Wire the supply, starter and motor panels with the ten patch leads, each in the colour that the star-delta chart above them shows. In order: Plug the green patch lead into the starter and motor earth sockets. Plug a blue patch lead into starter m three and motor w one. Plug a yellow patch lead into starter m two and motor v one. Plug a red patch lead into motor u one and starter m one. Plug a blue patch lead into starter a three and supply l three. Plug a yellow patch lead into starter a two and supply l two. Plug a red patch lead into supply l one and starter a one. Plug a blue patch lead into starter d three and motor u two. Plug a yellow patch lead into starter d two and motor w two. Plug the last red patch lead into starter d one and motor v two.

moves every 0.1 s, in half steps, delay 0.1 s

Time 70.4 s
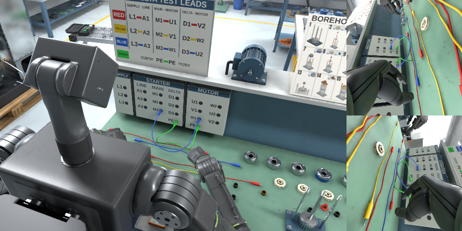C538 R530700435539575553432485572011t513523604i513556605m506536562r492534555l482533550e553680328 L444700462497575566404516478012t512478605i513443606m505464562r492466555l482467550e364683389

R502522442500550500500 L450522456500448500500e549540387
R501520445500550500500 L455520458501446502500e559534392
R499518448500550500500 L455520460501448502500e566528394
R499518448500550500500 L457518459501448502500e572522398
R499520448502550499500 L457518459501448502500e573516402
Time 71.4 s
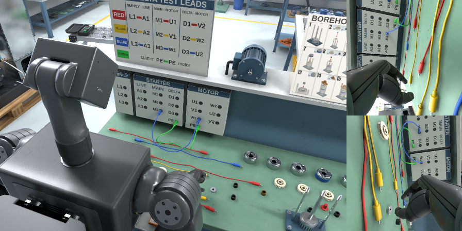C538 R531708412563576518493483598011t513523604i513556605m506536562r492534555l482533550e513693310 L424708445455576547442516420012t512478605i513443606m505464562r492466555l482467550e382692351

R496520482490546501500e433514533 L487518475491452505500
R496518489487542500500 L493518479491456505500
R496516493489534499500 L496514482493464504500
R495512497492526501500 L499510485495472504500
R497506497
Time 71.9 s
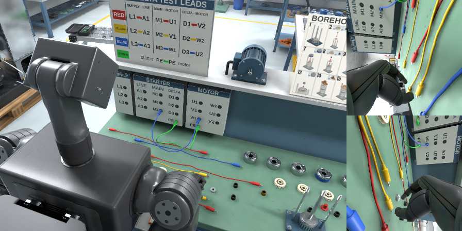C538 R530712409564576493522490597011t513523604i513556605m506536562r492534555l482533550e500695315 L421712440442576528469510406012t512478605i513443606m505464562r492466555l482467550e397694345

hold
R499500498
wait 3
L500500500
R500500500 L498502501
hold
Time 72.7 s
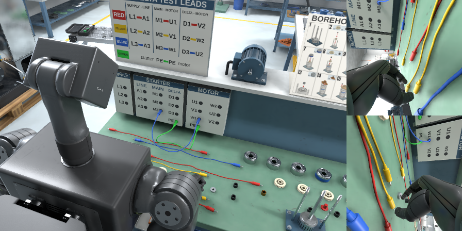C538 R530712408564576490527491596011t513523604i513556605m506536562r492534555l482533550e497696317 L421712439440576524473509404012t512478605i513443606m505464562r492466555l482467550e401694345

hold
L500500500
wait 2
R500508500494500502500 L500506500494502500500
R499516503490500501500 L500514500490504501500
R499522503490500501500 L500522500490504501500
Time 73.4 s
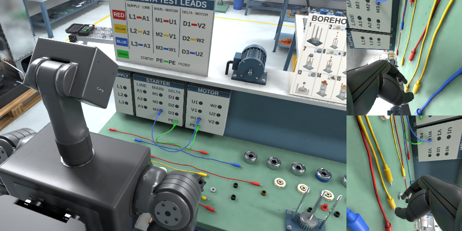C538 R530713408563577488527493596011t513523604i513556605m506536562r492534555l482533550e497696318 L421713439440576523473507404012t512478605i513443606m505464562r492466555l482467550e400694345

R498526501 L500526500
R500526500 L500526500
R499524498498500501500 L499524498498500501500
R499518498 L499516498
L499510498
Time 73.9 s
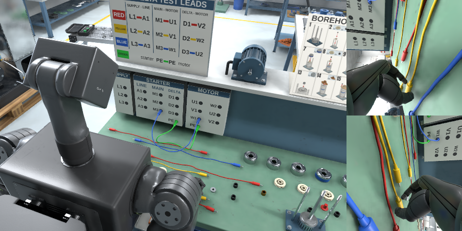C538 R530718409563576485527497596011t513523604i513556605m506536562r492534555l482533550e497696319 L421718439439577521471503404012t512478605i513443606m505464562r492466555l482467550e400694346

hold
Rt501502500i500497500 Lt501497500i500504500
Rt501504500i500495500 Lt501495500i500506500
Li501507500
Ri500494500 Lt502495500i501508499
Rt501504501i501494500 Lt501495500i501509499
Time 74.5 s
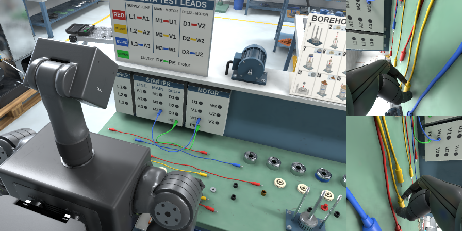C538 R530719409563576485527497596007t511525604i513554606m506536562r492534555l482533550e497696319 L421719439439577521471503404007t511474604i512446606m505464562r492466555l482467550e400694346

Ri501493499 Lt501496500i501509499
Rt501504500i501492499 Li501506499
Ri501495499 Lt501496498i501508497m500500499
Rt502507497i501491497r500500499 Lt502491497i502512496m500500498r500500498l500500498
Rt502512496i502487495m500500497r500500497l501500498 Lt502489496i502514495m500500497l501500498
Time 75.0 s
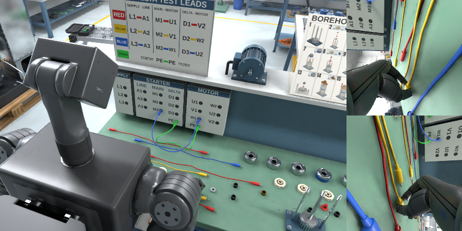C538 R530718409563576485527497596002t511528605i513550606m506536562r492534555l482533550e497696319 L421719439439577521471504404003t511471605i513449606m505464562r492466555l482467550e400694346

Rt502513496i502486495 Lr500500498
Rt502512496 Li503514495m500500497r500500498l501499498
Rm500500497r500500498l500500498 Lr500500498
Rr500500498 Lm500500497r500500498l500500498
hold
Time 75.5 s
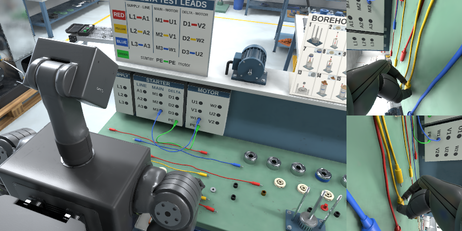C538 R530719409563576485527496596001t512529604i513550606m506537559r492534552l482533547e497696319 L421718439439577521471504404001t512470604i513450606m505463558r492466552l483467547e400694346

Rt502511497m500500497r500500498l500501498 Lm500500497r500500498l500500498
hold
R500490500502500499500 L503492501502500499500
R499468504509498497500m500500498r500501498l500501498 L506470504508500497500m500500498r500499498l500499498
R500444513515492495500t501510497i502488496m500501498 L511446515513508496500
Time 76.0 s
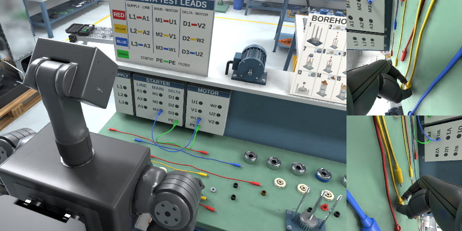C538 R530718409563576485527496596001t512529605i513549606m506537555r492534550l482534545e497696319 L421718439439576521472504404001t512470604i514450606m505463555r492466550l482467545e400694346

R502428527518482492500t501506498i502492497 L520428527516518497500t502493498i500510497m500499498
R504426537516472491500t501505498i501493498m500500501r499501500l500500501 L524424541517530501500t501496499i499507498m500499500r499499500l500499500
R507430546513462487500t501507498m500500502 L526428548518540503500m500500502l500500501
R511434551510456486500r500501501l500499501 L528434554516546505500t502494499r500500501l500500502e445508562
R511438551510454486500t501509498i501492498r500500501 L529438556516548505500t501492498i501508497r500500501e429504578
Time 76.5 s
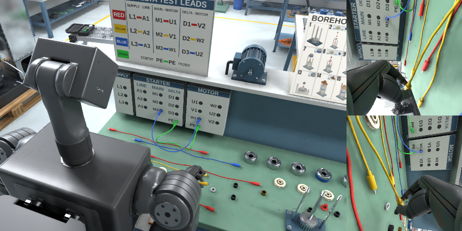C538 R531705415568574502513485598002t512528604i513549606m506537554r491535548l482535544e502696320 L425705446444574537459514410003t512472604i513451606m505463554r491465548l482465543e398695351

R511438551511454488500i502491497 L529438556516548505500t501491497i501509497e425498586
R511438551511454488500t501510497i502489496m500500499r500500499l500500499 L526438554516548505500t501489497i502510497m500500499r500499499l500500499
R511438553511454488500t501511496i502488495r500501498 L526438554516548505500t501488496i502511496m500499498
R513438553510454486500t502513496i502488496m500500498l500501499 L526438554515550506500i502512495r500499498
R513440553508454487500i502488496 L529438556514550504500i502513495l500499499
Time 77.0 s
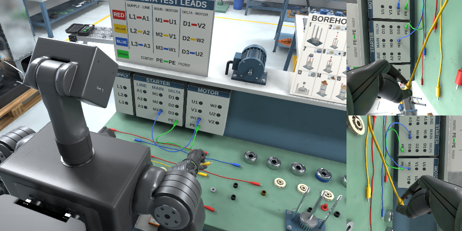C538 R533691428569565532476479595002t512528605i514549606m506538554r492536548l481534544e520695324 L432691459460566564428521434002t512471604i513451606m505462554r492464548l482466544e384695367

R512440555507452489500t502512496 L531440557512550504500i502512496m500500499
R509448560503452491500 L540448556508550506500
R505456566499452492500 L550458557504550507500
R499470572494454494500 L562468555499550509500
R494480578488454496500 L573480556491548511500
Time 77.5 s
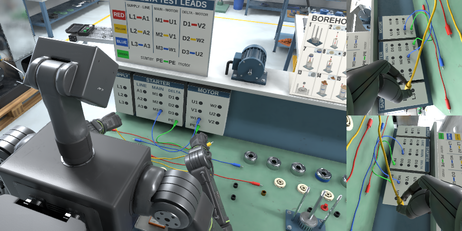C538 R535680442559559555444480581002t512529604i514549606m506538553r492536547l481535543e542688333 L442680472483560578409520464002t512471604i514451606m506462553r492464547l481465543e373689388

R489488582482456497500 L583488553487546513500
R488494584478456499500 L588494551483546512500
R487496582477456499500 L590496550483546512500
R487498582477456499500 L591498552481546513500
R486496585479458501500 L593498551483546512500
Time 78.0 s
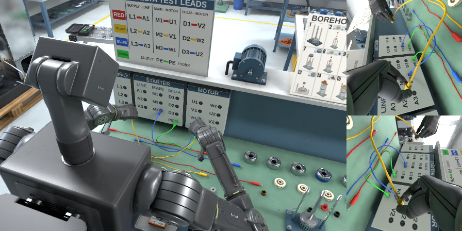C538 R532679459542566563422491562002t512529604i514549606m506538553r492536547l481535543e556676351 L460679483502566575401509494002t512471604i514451606m506462553r492464547l481465543e376679412

R484496585479458501500 L593496551484546514500
R485496581481460500500 L587496547485544511500
R486496572483462499500 L577496542487538511500
R488496561487470500500 L563496536490530508500
R494498551492478501500 L547498533493522504500
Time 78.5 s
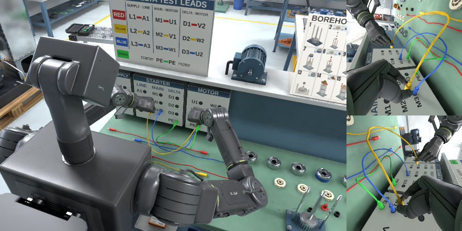C538 R529679476525574562408499538001t512529604i514549606m506538553r492536547l481535543e557665371 L478679493516575565403501523002t512471604i514451606m506462553r492464547l481465543e391668429

R500500544494488500500 L532500534
R506504538 L522502535498506501500
R506504530 L512502530
R504502518 L508502516
Rt502510497i501489496 L502500506500500500500t502490497i501511496
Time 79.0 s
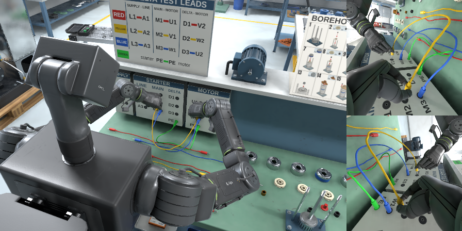C538 R530680485520577561405500531001t512529604i514549606m506538553r492536547l481535543e553661381 L484680500519577561405500530002t512471604i514451606m506462553r492464547l481465543e400663434

Rt502506498i500492497 Lt502494499i501507498
Rt502505499i500494498m500500501r500500501 Lt502495499i501506498m500500502r500501501l501501501
Rm500500502r500499502l501499501 Lt502494498m500501503r500501502
Rt501507498m500500503l501499502 Lt501493498l501501502
R499498498 Lr500500502
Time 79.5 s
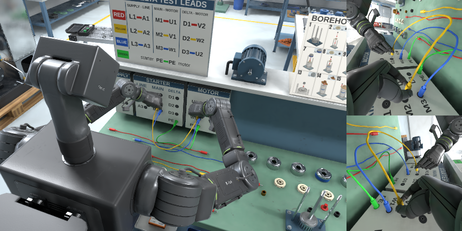C538 R530680486520577561405500531003t513527605i513549606m506537554r492535549l482534544e552660382 L485680500519577561405500531003t513472605i514451606m506463555r492465549l482466544e401662435

hold
L499498496
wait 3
R500498500500498500500 L497498499498500501500
R498496501498494501500 L498498501496502501500
R499494503496492501500 L499496503496502501500
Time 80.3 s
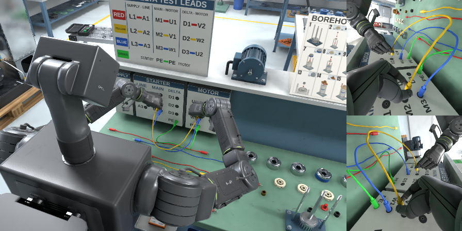C538 R530680486520577561405500531002t513528604i513549606m506538556r492535550l482534545e552660382 L485680500519577561405500530002t513472604i514451606m506463556r492465550l482466545e401662435

R499496503496494501500t499506498r500500501 L501496504496502501500
R499498504496496501500 L501496504
R502498506 L502498506498500501500
R503498509 L501498508
R503498508 L501498508
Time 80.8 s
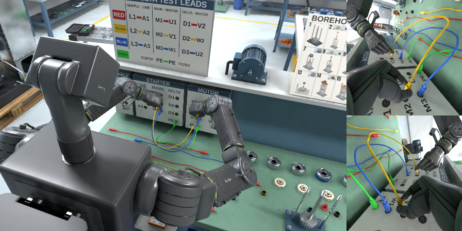C538 R530680487517578560404500527002t512528604i513549606m506538556r492535550l482534545e551659384 L485680502519579559405500532002t513472604i514451606m506463556r492465550l482466545e403661436

R502498506 L500498506
L501498502
hold
hold
hold
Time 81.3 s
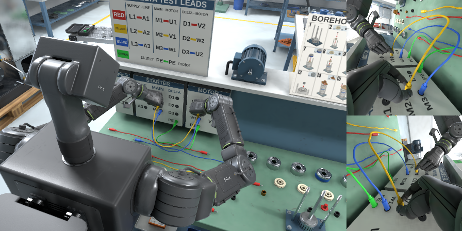C538 R530680488517578560404500527002t512528604i513549606m506538556r492535550l482534545e551658386 L485680503519579559405500531002t513472604i514451606m506463556r492465550l482466545e404660436

R497500499504502499500t501508498i501492497 L499500498502498499500t500492498i501508498m500500501
R497500499506502498500t501509498i502491497r500500499 Lt500491497i501509497m500499500r500500499
R499500503506502498500m500500499r500500498l500500499 L501500502502498499500m500499499l500500499
R499500504504502499500m500500498 L502498506r500500498
R501500508i501491497r500501498l500501499 L503498508m500500498
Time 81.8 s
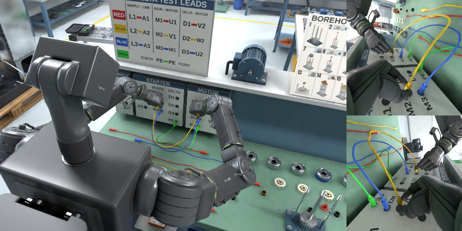C538 R530680489518577561404500528002t513528605i514549606m506538556r492535549l482534545e551659385 L485680503519578559405500530002t512472604i513451606m506462555r492465549l482466545e404660436

R501500510t500511496i501489496l500501499 L503500509t500490497i501510497r500499499l500499499
Rt499513496i501487496m500500499l500501499 Lt501488496i502511496r500499499l500499499
Rt499515495i502485495 Lt500486495i502513495m500500499
Rt499516494i503483493m500500499l500500499 Lt500485495i502515494l500500499
Rt500517493i503481492r500500499 Lt500483494i502517493
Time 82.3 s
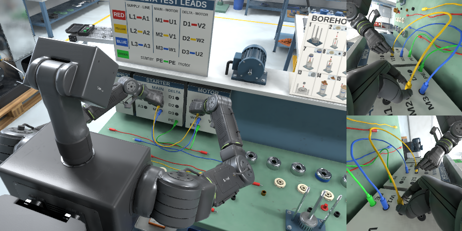C538 R530680490519577562404500529001t513529604i513549606m506538554r492536548l482535543e550658386 L486680504519578560405500530002t513471604i514451606m506462553r492464548l482465543e405660436

Rt500518493 Lt501481493i504518492
hold
Lt500482494i503518493
Lt500482493
Rt503518493i494482491
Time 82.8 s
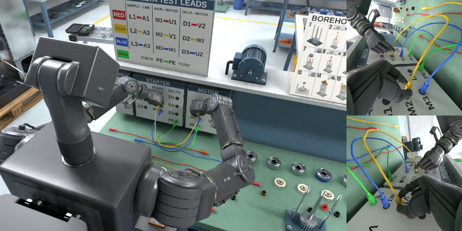C538 R531680490519576562404500529000t512529604i523547606m506538553r492536547l481535543e550658386 L486680504519578560405500530002t513471604i518452606m506462553r492464548l482465543e405660436

hold
Rt505518494 Lt503482493i494517492
hold
R503500501i501482492
Lt506483494i502517493
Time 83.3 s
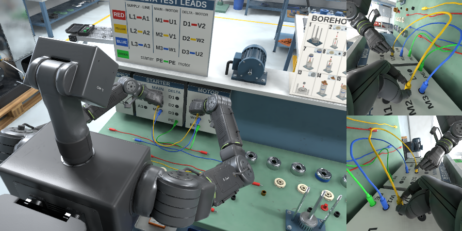C538 R530680490519576562404500529002t513528605i515547606m506538553r492536547l481535543e550658386 L486680504519578560405500530001t511471604i513452606m506462553r492464548l482465543e405660436

Ri502484493
hold
L498500501
Rt502518493
Rt502519492i496482491
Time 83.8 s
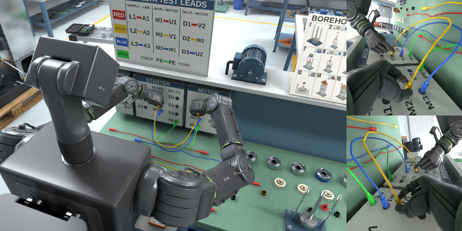C538 R531680490519576562404500529001t515528605i522547606m506538553r492536547l481535543e550658386 L486680504519578560405500530002t514471604i517452606m506462553r492464548l482465543e405660437

Ri495481491
Rt503519493i497481491
Ri502483493 Lt503484495i499514494r499500499
Lt503488497i498510496m500500499
Lt503487496i499512495
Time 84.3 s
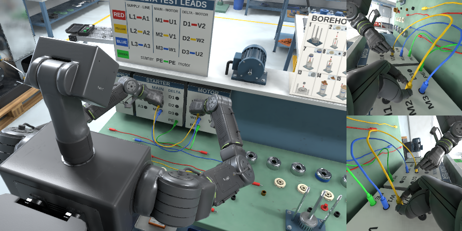C538 R531680490519577562404500529001t514528604i516548606m506538553r492536547l481535543e550658386 L486680504519578560405500530002t513471604i515451606m506462553r491464547l482465543e405660437

Lt504485495i502513495
Lt503483493i502515494
Lt503482493i503517494
Lt503481492i503518493
Rt502511497i500489496 Lt502489497i502510497
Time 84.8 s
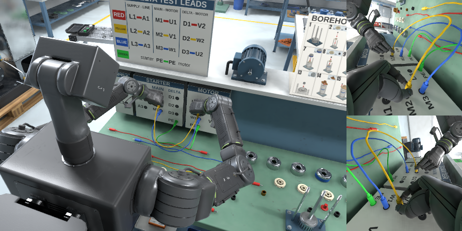C538 R531680490519577562404500529001t514529604i516548606m506538553r492536547l481535543e550658386 L486680504519578560405500531002t514471604i513451606m506462552r491464547l481465543e405660436

R499498496t500501500i500499500 L497500497t500499500i500501500
Rt500499500i500501500 L496498495t500501500i500499500
Rt500499500i500502500 Lt500501500i499499500
R497500492502500499500t500498500i500502500 L497500492504500499500t501502499i500498499
R495502485509502497500t500498500i500502500 L495502485511500496500t501503499i500498499
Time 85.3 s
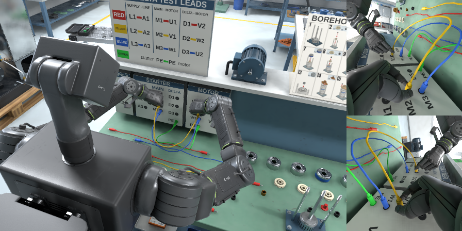C538 R531680490519576562404500529005t514526605i516551606m506538553r492536547l481535543e550658386 L486680504519578560405500530005t513473605i513449606m506462552r491464547l481465543e404660436

R494502477513504496500t500497500i500502500 L492502477517500494500i500497499
R491502473518504496500t500499499i499502499m500499502r500500501l500500501 L491502473519502494500t500501500m500500501
R494502475516502497500t499500499i498501499m500500505r500497503l501498502 L491502478517502494500t499500500m500500503r500500501l500500501
Rt499501500m500499506r500498505l501498504 Li499500500m500502505r500502505l501502505
R497500492i498500500m499499506r500499503l500499503 Li500501500m500500505r500501504l500501503
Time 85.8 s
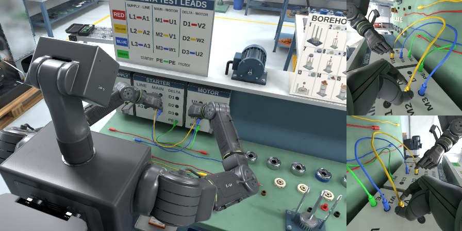C538 R530680486522570568405500531007t513525604i514553605m506537556r492534549l482534544e552663380 L484680501522570568405500531008t514475604i513446605m506463554r491464547l481465543e399664433

Rm499500504r500500502l500500502 L499500496m500500503r501501506l501501505
Rr500500502l500500503 Lm500500502
Rm500500502 Lm500500502r500501504l501501503
Rm500500501r500500502 Ll500500501
Rm500500501r500500502l500500501 Lm499500502l500500501
R499498496l500500501
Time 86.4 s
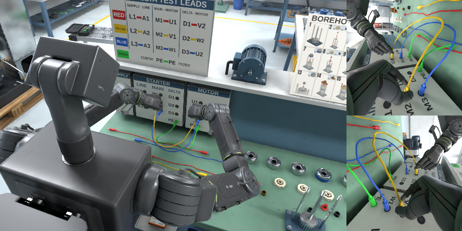C538 R530681486522569569405500531007t513525605i513553605m505536562r492534553l482533549e553663378 L484681500522570568405500531007t513475604i513447605m506463559r491466555l482467549e398665433

Rr500500502 Lm500500502
Lm500500502
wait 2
R497498499500502500500t500506500i501495500 L500498500t499497500i500504500m500500501
L500498500499500498500
R498498501t500506500i501494500 Li500505500
Rt500506500i500494500 Lt500497500i501505500
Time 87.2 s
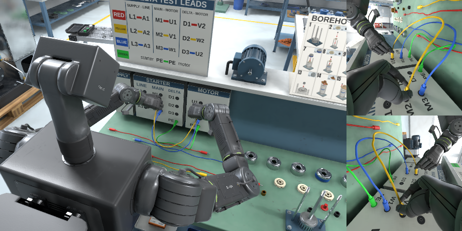C538 R529681486522569569405500531001t513529605i514550606m505536562r492534556l482533550e553663378 L484681501522570568405500531004t513473604i513449605m505464562r491466555l482467550e398665433

R499498498t500506500i500495500 Li500505500
Rt500504498i500496498 Lt500497501i501505500
Rt500508496i501492496m500500498r500500498l501500499 Lt500497501
Rt501517494i503484494m500500497l501500498 L500500500t500499500
R501498502i503484495r500500497 L501498502t501494497i501507497m500500499r500500499l500500499
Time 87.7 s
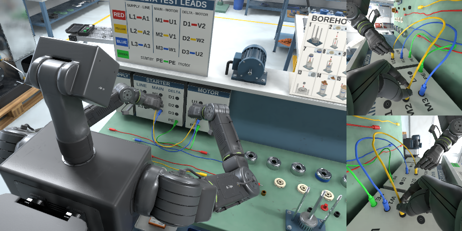C538 R530681486522569569405500531000t513532605i514547605m505537561r492534555l482533549e553663379 L484681500523570568405501531000t513471605i514454606m505464563r491466555l482467550e398665433

R502496506m500500497l500500498 L502496506t501490496i502512495m500500497r500500497l500500498
R503496509i500483494m500500497r500500498l500500498 L502498512t501488496i502512495l501500498
R505498515r500500498 L503500516i502512495m500500497l501499498
R506502519m500500497r500500498l500500498 L502502520m500500497r500500498l501499498
R509504522 L504504524r500500498
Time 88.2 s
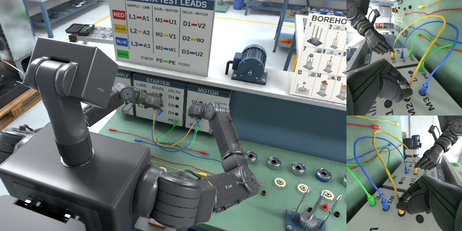C538 R530680486522569569405500531000t514533605i515547607m505537557r492533552l482533546e552663380 L485680501523570568405501531000t514470604i515456605m505464559r491466553l482467548e400664433

R508504523m500500498r500500498l500501498 Lm500500497r500500498l500500498
Rm500500498r500500498
R506506517 Lm500500497r500500498l500500498
hold
Rt499517494m500501499r499501499l500501499
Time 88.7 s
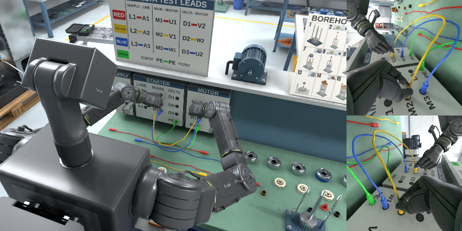C538 R530680488522569569405500531000t515532606i515546606m505537554r492533549l482534544e551662382 L485680503523570568405501531000t515471604i515456605m505464555r492466550l482466545e401664434

Lm500499498r500499498l500499499
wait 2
R504504507r500501499 L501504508
R503504503 L499504504
R500502500 L498502501
R499502496 L497502497r500499500l500500499
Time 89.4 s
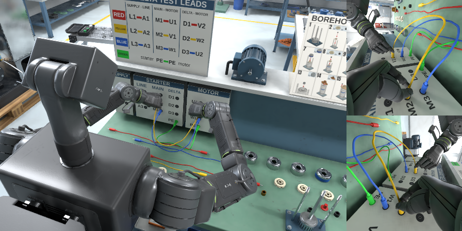C538 R530680488522569569405500531000t515532606i514546606m505538553r491535547l482535543e551662381 L485680502523570568405501531000t514470604i515456605m505463553r492465548l482465543e401664434

Rt499511496i501490496m500500502r500500501l500500501 Lt499493497i500506497m500500502r500500501l500500501
R499500498t499499499i499502499m500499506r500499503l501499503 L497500499t499501499i499496500m500501506r500501503l501502503
Rt499492499i499509499m500500507r500499506l501498506 Lt499506500i498489500r500501507l501503505
R499496498t499491499i499512499m500500505r500499504l500499503 L497496499t499508500i499488500m500500504l500501505
R499488492t499491499i499513498m500500504 L497488492t499507501i499489500m500500502
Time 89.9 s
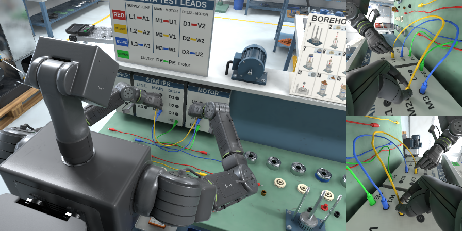C538 R530680488522569569405500531002t513528605i513549606m505537559r492534552l482533547e552663380 L485680503523570568405501531004t513473604i513450605m505464558r492466552l482468547e400664433

R496476480t499496500i499507499r500500502l500500501 L492476482t499503500i499495500m500500502r500500502l500500502
R495472460t500499500i500501500 L480472465t500501500i500499500
R496474442498502501500m500500501 L465474451500498500500i500501500m500500502
R498494431496510506500r500500502l500500501 L443494449497490497500m500500502e442526471
R502514430494518513500l500500501 L420514455496480493500i500501500e429536456
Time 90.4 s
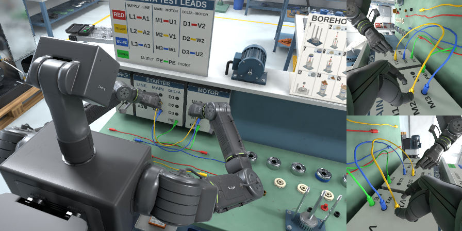C538 R530676481523569568405500532012t513522605i513557605m505537562r492534554l482533549e555663376 L481676497522569568405501530012t512478604i513443605m505464561r492466555l482468550e396665433

R503538440491528518500i499499500r500500501 L406538470492470490500
R505552452488534521500 L398554485490464489500m500500501
R506560462487538523500 L397564494489462487500
R506562466489540523500 L398566498489460487500
R506562468490542522500 L405562500492458488500
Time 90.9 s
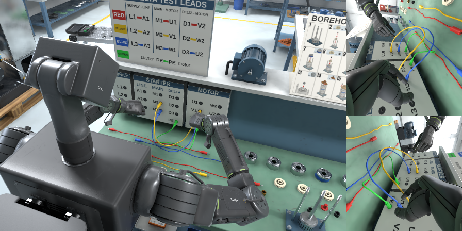C538 R531685470527577558415491552011t513522605i512557605m505537562r492534556l482533550e557669365 L462685493513572568401509508012t512478604i513443605m505464562r492466555l482468550e380672422

R505556471492542521500 L411558500492456490500
R506550475494544519500 L424550500495456491500
R504544480495544516500 L433546501497454492500
R503538484497546511500 L444540504501452496500
R504532488499548509500 L453534505501452497500
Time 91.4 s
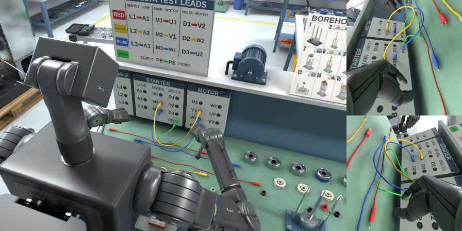C538 R532697465531584545437483575011t513522605i512556605m505537562r492534556l482533550e552677359 L445697493497575566404517477012t512478604i513443605m505464562r492466555l482468550e372679409

R503528491501548508500 L460530505501450497500
R504526492501548508500 L463528504501450497500
R503526491501548508500 L464526506502450499500
R503526491500548506500 L464526506502450499500
R504526492498548507500 L464526506502450499500e574536463
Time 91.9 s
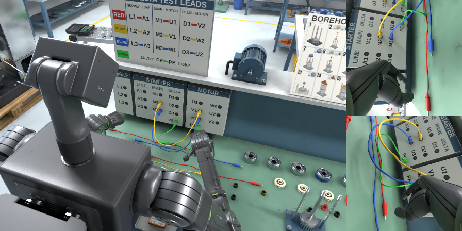C538 R533703463538587533467480592011t513522605i512556605m505537562r492534556l482533550e541686357 L436703495477575562418519447012t512478604i513443605m505464562r492466555l482468550e380688399

R504526492498548507500 L464526506502450499500
R503526495498546507500 L466526507502450499500
R504524499498546507500e446512522 L472526511500452500500e567514493
R506520513493546504500e459498543 L485522520497452503500e562502522
R509516527489546504500e464488563 L499518530491454505500e558488548
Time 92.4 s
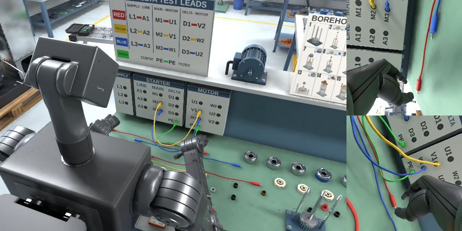C538 R534709462541589518500480598011t513522605i512556605m505537562r492534556l482533550e528691358 L428709497458575551441520422012t512478604i513443605m505464562r492466555l482468550e394694393

R510514537486542502500 L510514537487458506500e556478566
R511512539486538502500 L513510540487462506500e550470574
R508508531488532502500 L513506534489468506500e541470567
R506502523490524501500 L510504524491476505500e530474553
R502500512494514500500 L506500513495486504500e520482534
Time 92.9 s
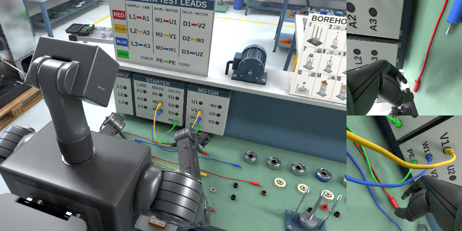C538 R537712468541591498528490595011t513522605i512556605m505537562r492534556l482533550e521688371 L429712504444577531464511407012t512478604i513443605m505464562r492466555l482468550e404690404

Le510490518
hold
R499498498
hold
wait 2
R500506500496500501500 L500506500496498501500
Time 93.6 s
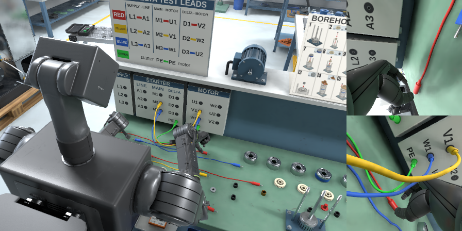C538 R537712469541591494532492594011t513522605i512556605m505537562r492534556l482533550e519686375 L429712505441576527468509406012t512478604i513443605m505464562r492466555l482468550e406688408

R502516499492500503500 L498514501491498503500
R503522501492500503500 L498520501491500503500
R502526499 L500524500492500503500
R500526500 L500524500
R499524498 L499524498
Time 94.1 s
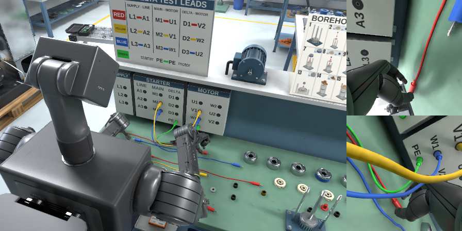C538 R537716470540591491532496595011t513522605i512556605m505537562r492534556l482533550e519685377 L429716505440576523469504405012t512478604i513443605m505464562r492466555l482468550e407687410

R499516498 L499516498
hold
hold
Rt501502500i500498500 Lt501499500i500502500
Rt501504500i500496500 Lt501497500i500504500
Ri500495500
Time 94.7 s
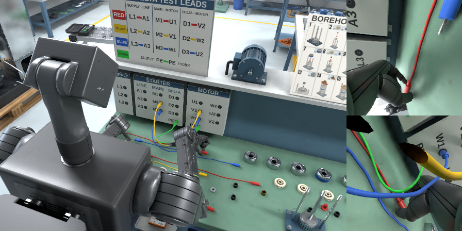C538 R537718470540591491532496595011t512523604i512556605m505537562r492534556l482533550e518685377 L429719505440576523469503405011t511477604i513444605m505464562r492466555l482468550e408687410

Rt501505500i500495500 Lt501496500i500504500
Rt502505500i501495500 Li500504500
Rt502505500i501495500 Lt501497500i500505500
R501502497500500500500t502505500i501495500 Lt501497500i500505500
Rt502503499i500497499 Lt501497501i501506500
